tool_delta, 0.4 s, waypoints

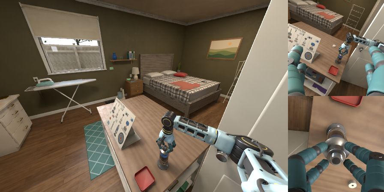R 134 546 414, 0 100 0, -76 0 65, 28, tips 19 -22 131, 19 22 131, -19 22 131, -19 -22 131. L -304 137 124, 61 27 75, 79 -28 -55, 112, tips 19 66 131, 19 -66 131, -19 -66 131, -19 66 131. Base. Camera 1518, 0 42 91, 100 0 0

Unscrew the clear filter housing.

R500500500500500623500t500499500i500500500m500500500r500500500 L500500500500500500500
